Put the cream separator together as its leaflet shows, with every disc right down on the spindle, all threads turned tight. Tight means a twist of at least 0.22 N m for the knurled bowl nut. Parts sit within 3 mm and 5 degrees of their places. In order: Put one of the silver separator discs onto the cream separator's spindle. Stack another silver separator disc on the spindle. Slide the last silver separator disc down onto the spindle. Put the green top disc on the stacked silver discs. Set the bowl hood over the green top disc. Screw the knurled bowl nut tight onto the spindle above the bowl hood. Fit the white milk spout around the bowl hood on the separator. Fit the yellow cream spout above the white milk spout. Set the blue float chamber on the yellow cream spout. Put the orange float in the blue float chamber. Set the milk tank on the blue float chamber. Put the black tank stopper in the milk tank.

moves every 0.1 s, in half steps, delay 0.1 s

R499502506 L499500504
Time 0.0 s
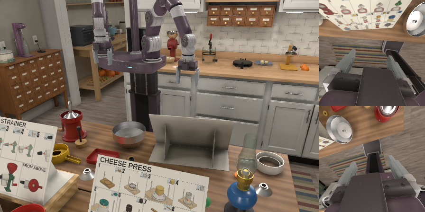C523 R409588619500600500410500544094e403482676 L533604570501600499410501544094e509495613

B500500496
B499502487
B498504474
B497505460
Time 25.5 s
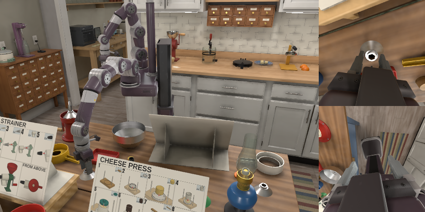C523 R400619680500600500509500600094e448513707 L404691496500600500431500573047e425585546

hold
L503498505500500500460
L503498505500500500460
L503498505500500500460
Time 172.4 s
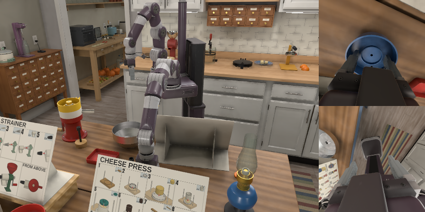C523 R447620652500600500482500598094e486513690 L480691478500600500402500519076e495586532

hold
hold
L502498505500500500460
L502498505500500500460
L502498505500500500460
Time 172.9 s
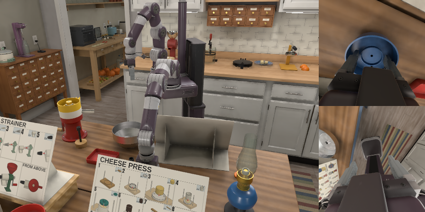C523 R447620652500600500482500598094e486513690 L480692478500600500402500519070e495587532

L504498506500500500490
L504498506500500500490
L502498505500500500490
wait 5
L504480506
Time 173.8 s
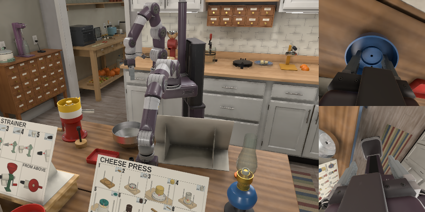C523 R447620652500600500482500598094e486513690 L480692478500600500402500519062e495588532

L503458508
L498430508500502500500
L493412514
L481406529502506501500
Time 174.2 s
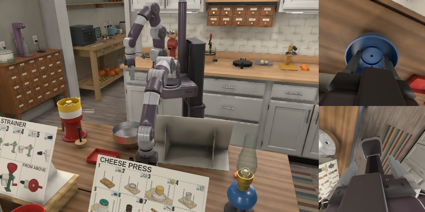C523 R447620651500600500482500598094e486513690 L480684478500600500402500519062e495580533

L470408545502512501500
L462412557500514500500
L458418566503516499500
L458424570503516499500
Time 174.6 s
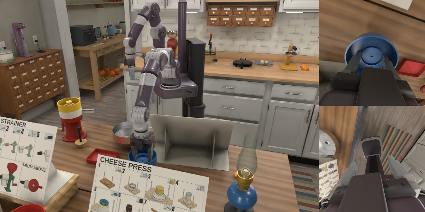C523 R447620652500600500482500598094e486513690 L474664486500600499403500526062e492560540

L459426571502518501500
L464428576502518501500
L467428579503518499500
L467430582503520499500
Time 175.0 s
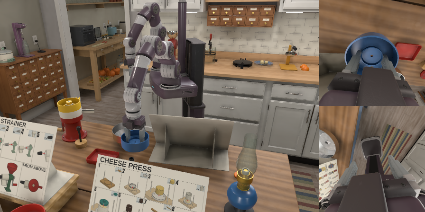C523 R447620652500600500482500598094e486513690 L465649501500600499408500538062e489544552

L471432584503520499500
L475432586503520499500
L478434588503520499500
L482436585502520501500
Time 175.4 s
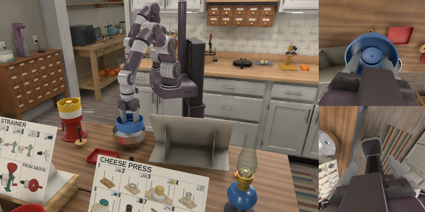C523 R447620652500600500482500598094e486513690 L458634518501600500414501551062e489531567

L487442579502518501500
L493456562503514499500
L497472541503510499500
L500486522
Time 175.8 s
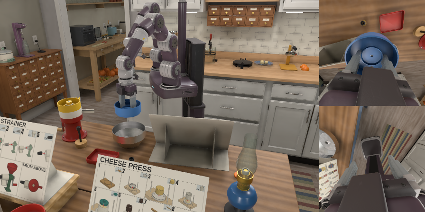C523 R447620652500600500482500598094e486513690 L455622534500600500421501562062e492523581

hold
hold
hold
hold
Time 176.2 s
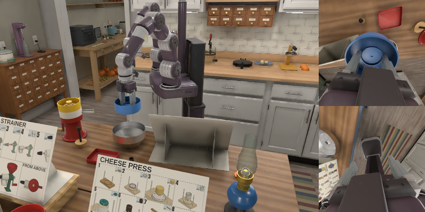C523 R447620651500600500482500598094e486513690 L455621536501600501423500563062e493522582

B506497496
B516493489
B528488482
B538483475
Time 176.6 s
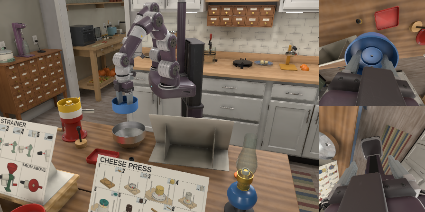C523 R441619655499600500485500599094e479514692 L446620540500600501425499566062e483522585

B547478469
B553475465
B556474463
B558473462
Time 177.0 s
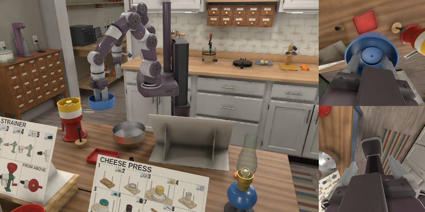C523 R420620668500600500494500600094e465514700 L414621552501600501431500572062e461522592

B557474463
B552476465
B546479469
B538482474
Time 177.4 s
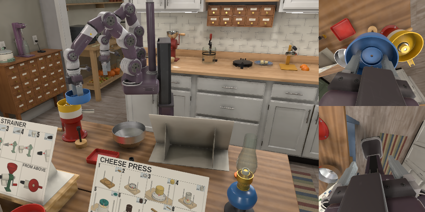C523 R397620684500600500504500600094e445513712 L378621570501600501439500579062e429522605

B526486481
B515491488
hold
hold
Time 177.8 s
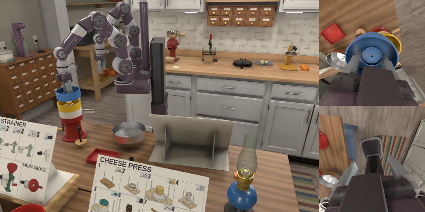C523 R388620694500600500509500600094e435514720 L364620581501600500443500582062e413522615

hold
hold
hold
hold
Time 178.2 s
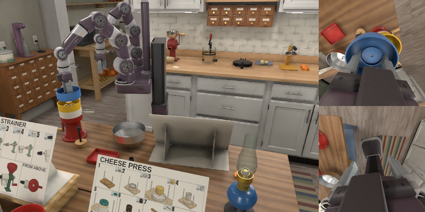C523 R388619693500600500509500600094e434514720 L364621580501600501443500582062e412522615

hold
hold
hold
hold
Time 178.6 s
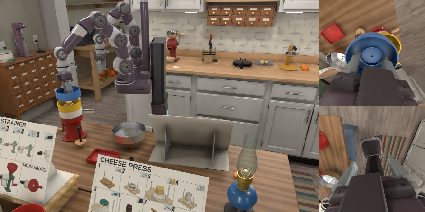C523 R388620693500600500509500600094e434514720 L364620580501600501443500582062e412522615

R501502504 L494502521500506500500
L482506539500514500500
L473520554500520500500
L472534560500522500500
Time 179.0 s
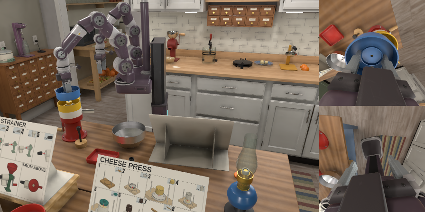C523 R388620693500600500509500600094e434514720 L362622585501600500448500586062e411522616

R501502504 L481538543500516500500
L492534519
L500522508
hold
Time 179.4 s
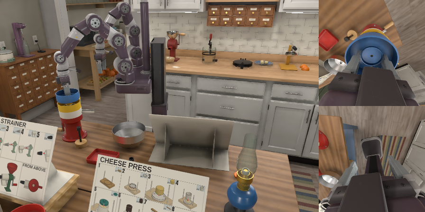C523 R388620693500600500509500600094e434514720 L358629592502600500457500590062e406525618

hold
hold
hold
hold
